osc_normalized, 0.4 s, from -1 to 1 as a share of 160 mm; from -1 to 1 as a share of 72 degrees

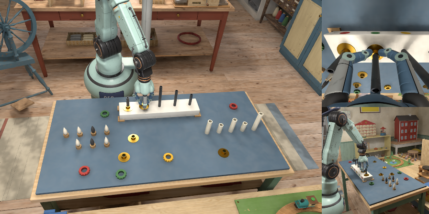R 296 164 77, 0 1 -100, 50 86 0, 16, tips 0 -16 146, 14 8 146, -14 8 146. Base. Camera 1187 59 913, -71 15 -69, 15 99 6

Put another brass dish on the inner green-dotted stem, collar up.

[0.002, 0.002, -0.041, -0.001, 0.002, 0.014, 0.71, 0.000, -0.078, 0.029, 0.093, 0.055, 0.044, -0.092, 0.048, 0.040, 0.000, 0.000, 0.000]
